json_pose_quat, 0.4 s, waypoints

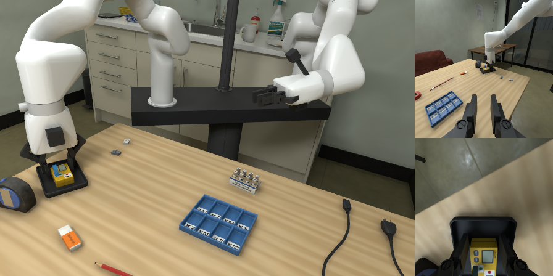R 586 -643 789, 1 0 -100, -39 92 0, 49. L 613 -126 974, 5 -98 -20, -100 -4 -5, 22. Camera 1259 -451 1225, -85 24 -48, 23 97 8
{"right": {"position": [0.586, -0.643, 0.789], "rotation": [0.003, -0.197, 0.980, 0.002], "gripper": 0.049}, "left": {"position": [0.613, -0.126, 0.974], "rotation": [0.426, 0.546, -0.548, 0.469], "gripper": 0.022}}

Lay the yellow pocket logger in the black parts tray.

{"right": {"position": [0.586, -0.643, 0.797], "gripper": 0.050}, "left": {"rotation": [0.425, 0.546, -0.549, 0.469]}}
